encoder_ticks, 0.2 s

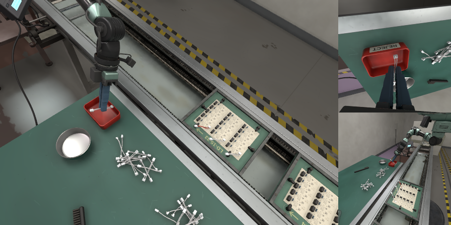R joints 32 104 -104 125 64 -62 114, 456 200 63, 44 19 -88, 13 95 27, 4. Torso joints 447. Camera 570 541 604, -42 -29 -86, -70 71 11
2411,3228,862,3472,2773,1338,3349,4,447

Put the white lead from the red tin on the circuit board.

2418,3261,890,3475,2820,1338,3335,5,447
